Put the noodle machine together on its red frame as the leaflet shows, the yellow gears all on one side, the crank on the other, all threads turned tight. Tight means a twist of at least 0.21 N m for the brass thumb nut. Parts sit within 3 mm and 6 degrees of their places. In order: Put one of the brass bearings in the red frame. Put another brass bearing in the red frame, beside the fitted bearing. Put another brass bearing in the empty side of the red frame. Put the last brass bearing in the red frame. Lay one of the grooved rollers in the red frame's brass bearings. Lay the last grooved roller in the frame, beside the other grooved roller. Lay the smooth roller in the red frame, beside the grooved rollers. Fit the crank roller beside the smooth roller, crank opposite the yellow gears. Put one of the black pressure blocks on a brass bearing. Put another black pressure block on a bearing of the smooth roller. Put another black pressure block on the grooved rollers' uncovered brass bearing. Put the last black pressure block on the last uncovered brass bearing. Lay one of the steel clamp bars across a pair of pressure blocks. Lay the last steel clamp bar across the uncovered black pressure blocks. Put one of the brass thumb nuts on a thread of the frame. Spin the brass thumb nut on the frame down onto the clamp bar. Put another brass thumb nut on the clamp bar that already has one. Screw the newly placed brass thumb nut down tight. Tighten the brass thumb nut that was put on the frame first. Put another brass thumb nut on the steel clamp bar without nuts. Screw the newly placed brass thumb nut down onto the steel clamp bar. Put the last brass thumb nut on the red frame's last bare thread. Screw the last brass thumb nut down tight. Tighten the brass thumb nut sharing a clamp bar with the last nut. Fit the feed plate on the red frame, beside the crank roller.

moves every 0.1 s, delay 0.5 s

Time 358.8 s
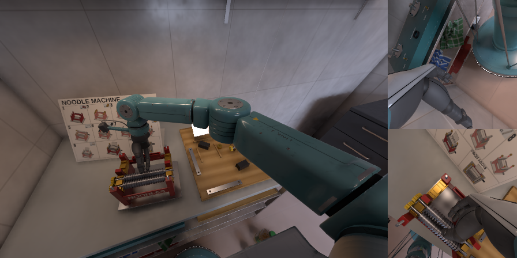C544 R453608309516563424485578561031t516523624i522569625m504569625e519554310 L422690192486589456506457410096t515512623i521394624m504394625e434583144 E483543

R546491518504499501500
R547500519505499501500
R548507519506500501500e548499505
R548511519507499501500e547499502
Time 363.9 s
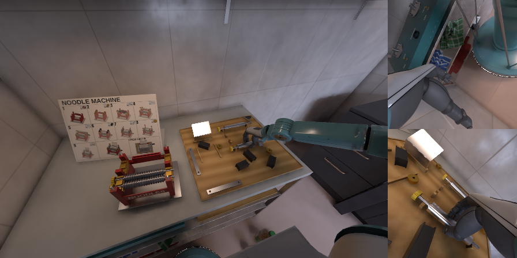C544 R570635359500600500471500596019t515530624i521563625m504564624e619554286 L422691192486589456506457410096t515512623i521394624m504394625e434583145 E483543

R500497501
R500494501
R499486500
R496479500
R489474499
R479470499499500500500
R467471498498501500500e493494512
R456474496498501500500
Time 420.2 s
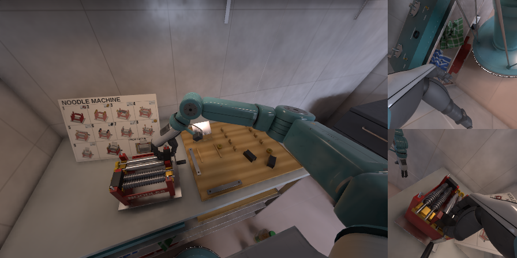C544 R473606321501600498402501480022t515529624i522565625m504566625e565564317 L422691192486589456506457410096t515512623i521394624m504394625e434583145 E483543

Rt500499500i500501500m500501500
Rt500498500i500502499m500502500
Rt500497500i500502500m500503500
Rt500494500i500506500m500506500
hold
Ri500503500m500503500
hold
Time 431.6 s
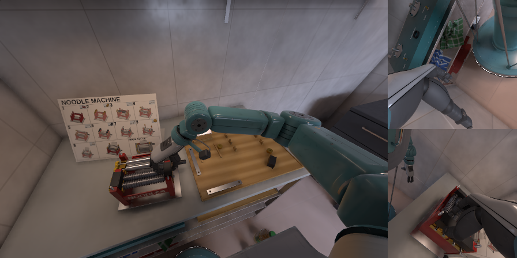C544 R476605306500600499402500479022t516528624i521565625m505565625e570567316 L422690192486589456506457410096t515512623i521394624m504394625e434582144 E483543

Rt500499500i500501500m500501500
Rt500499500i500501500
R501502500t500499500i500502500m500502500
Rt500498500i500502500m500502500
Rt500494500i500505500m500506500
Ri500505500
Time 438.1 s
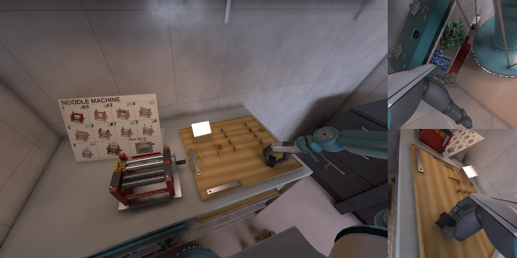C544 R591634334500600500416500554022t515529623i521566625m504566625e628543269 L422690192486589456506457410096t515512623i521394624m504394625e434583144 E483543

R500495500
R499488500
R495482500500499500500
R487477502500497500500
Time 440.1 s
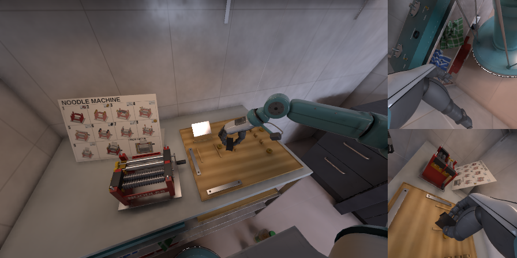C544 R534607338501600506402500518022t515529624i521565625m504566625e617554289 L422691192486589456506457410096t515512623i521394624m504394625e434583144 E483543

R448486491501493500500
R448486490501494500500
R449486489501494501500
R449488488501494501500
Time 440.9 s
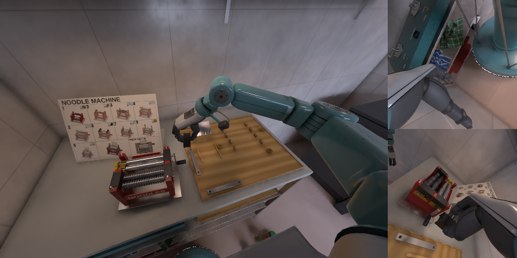C544 R489595332500600509400500496022t515529624i521565625m504566625e584559314 L422691192486589456506456410096t515512623i521394624m504394625e434583144 E483543

R449499482500496501500
R450500481501497501500
R451501481501497501500
R457505482
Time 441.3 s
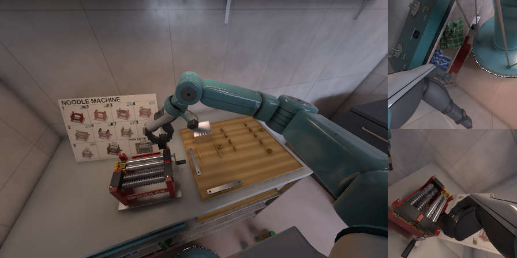C544 R467591326499599511401500488022t515529624i521565625m504566625e563557319 L422691192486589456506456410096t515512623i521394624m504394625e434583144 E483544

R465509484501498501500
R476513489
R486514494500499500500
R494512498
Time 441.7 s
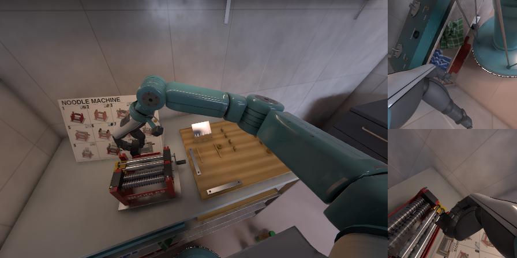C544 R447591319498599511401500483022t515529624i521565625m504566625e542556318 L422691192486589456506456410096t515512623i521394624m504394625e434583144 E483543

R499508500
R501504500
hold
R500500500
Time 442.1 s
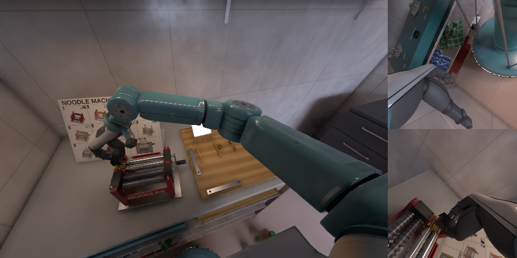C544 R431595312498599512402500480022t515529624i521565625m504566625e527557313 L422691192486589456506457410096t515512623i521394624m504394625e434583145 E483543

hold
hold
R501499498504500502500e504496503
R501498497507501503500
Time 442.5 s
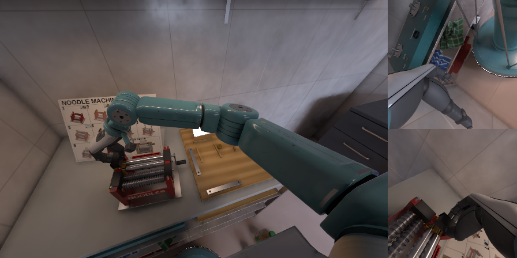C544 R430598312498599512402500479022t515529624i521565625m504566625e526559312 L422691192486589456506457410096t515512623i521394624m504394625e434583144 E483543

R501498499505501503500
hold
R500504500500500500500t501520493m501493497
R500507500
R500506500
R500504500
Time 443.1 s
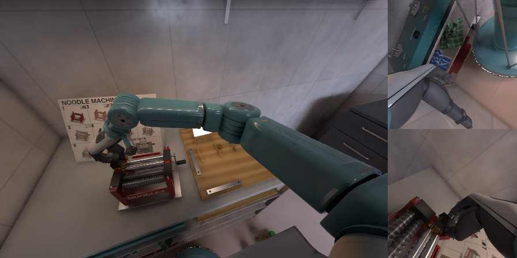C544 R431598312496599516402499480022t515529624i521565625m504566625e527558313 L422691192486589456506457410096t515512623i521394624m504394625e434583144 E483543

R501502499
R501501498
R500501499498500499500
R500502501496500499500
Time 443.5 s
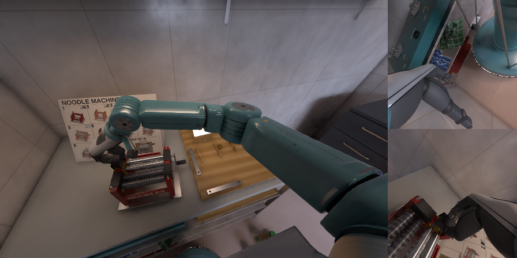C544 R431599312494598518402498480022t515529624i521565625m505566625e528559313 L422691192486589456506457410096t515512623i521394624m504394625e434583144 E483543

R499504502493500499500
R499505503491500498500
R498508503493500499500
R498510501497500501500
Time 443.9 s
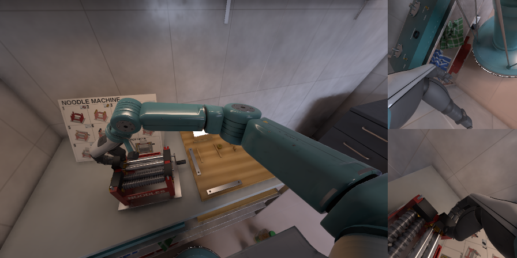C544 R431600312494598518402498480022t515529624i521565625m505566625e528560313 L422691192486589456506457410096t515512623i521394624m504394625e434583144 E483543

R499511500
R499509500
R499506500500500501500
hold
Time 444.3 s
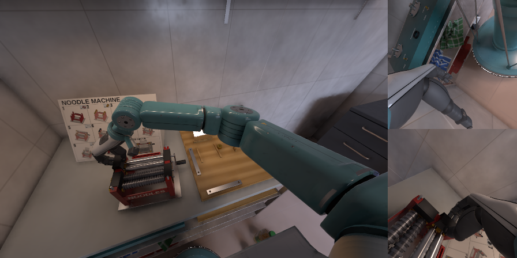C544 R431602312497600509402498481022t515529624i521565625m505566625e527561312 L422691192486589456506457410096t515512623i521394624m504394625e434583144 E483543

hold
R499502500t502516495i500491497m500495498
Rt500506499i500497499m500498500
Rt500499500i500501500m500501500
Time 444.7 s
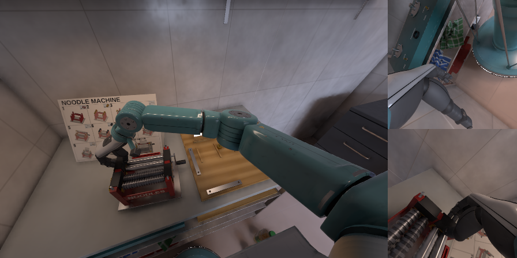C544 R430606312496600506402497481022t515528624i521564625m505565624e527563312 L422691192486589456506457410096t515512623i521394624m504394625e434583144 E483543

Rt500499500i500501500m500502500
Rt500499500i500502500m500502500
Rt500499500i500503500m500503500
Rt500496500i500506500m500505500
Rt500495500i500506500
Rm500503500
Rm500502500
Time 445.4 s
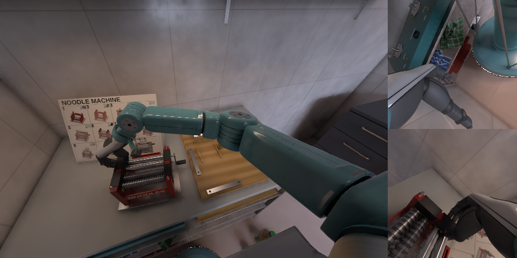C544 R430606312495600506402496481025t515526624i521565625m505566624e527564312 L422691192486589456506457410096t515512623i521394624m504394625e434583145 E483543

Rm500501501
R500498500
R500494500t501500500
R501489500
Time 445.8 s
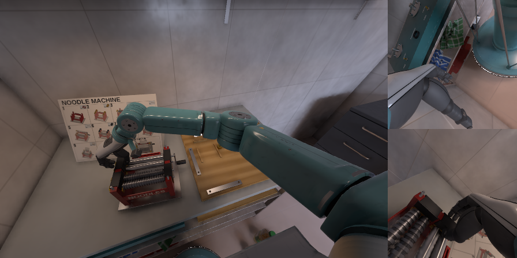C544 R430607312495600506402496481032t514523624i521570625m505570624e527564312 L422691192486589456506457410096t515512623i521394624m504394625e434583144 E483543

R501485499
R501486499
R500490499
R500495499
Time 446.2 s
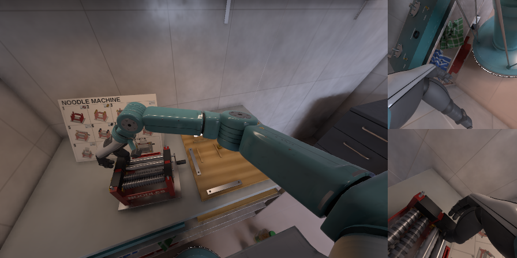C544 R430606312495600506402496481038t514520624i521573625m505573625e527564312 L422691192486589456506457410096t515512623i521394624m504394625e434583144 E483543

R500498499
hold
hold
Ri500501500
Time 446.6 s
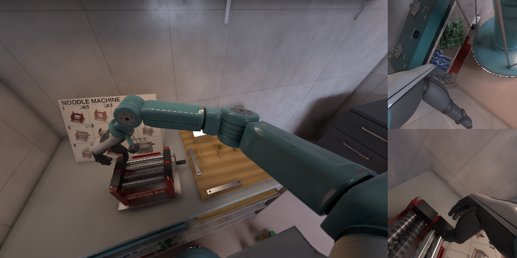C544 R431601312495600506402496481038t515520624i521573625m505573625e527561312 L422691192486589456506457410096t515512623i521394624m504394625e434583145 E483543

Rt500497501i499505501m500496498
Rt500487502i498516502m500483487
Rt500477501i496525500m501473469
Rt500475499i495524498m501477461
Rt500480497i496516497m502489468
Rm501497483
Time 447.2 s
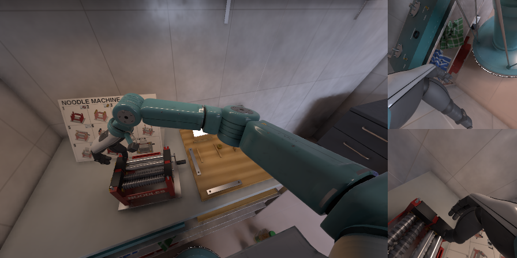C544 R431599312495600506402496481038t515520624i521573625m505573625e527561313 L422691192486589456506457410096t515512623i521394624m504394625e434583145 E483543

hold
Rm500501495
R501500501t500502501i500497501
R504498503t500508501i500492501
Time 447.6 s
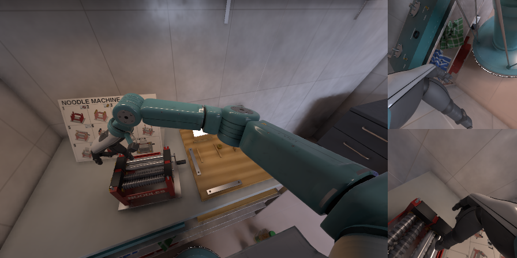C544 R431599312495600506402496481059t515498626i517599626m505546594e527561313 L422691192486589456506457410096t515512623i521394624m504394625e434583145 E483543

R509496507500499500500t500512501i500489501
R519493513t500513501i500488498
R529491519499499499500i500487491
R537491524498498499500i500486484e531494511
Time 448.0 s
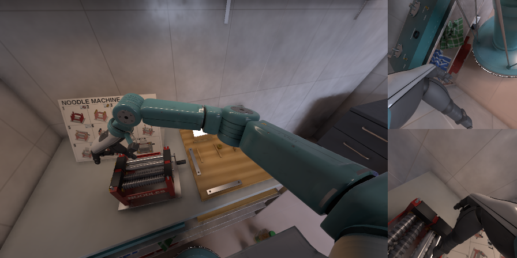C544 R431599312495600506402496481072t515488623i515605624m506543575e527561313 L422691192486589456506457410096t515512623i521394624m504394625e434583145 E483543

R543491526498498499500t500501497i501489485
R547494525499498498500t500505493i501491492
R549497523499498498500t500510485i501490497
R550499521498497498500t501511484i501495500
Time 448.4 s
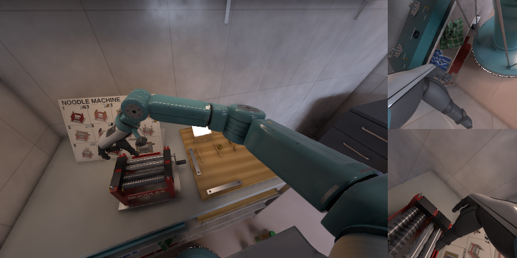C544 R437597316495600506402496480050t515502627i516590624m506544574e531561314 L422691192486589456506457410096t515512623i521394624m504394625e434583145 E483543

R551500519t501510488i501495500
R551503515499498499500t501510495
R550506513499498499500t501508499i500498500
R546514510498498498500t500502499i500497499e536503493
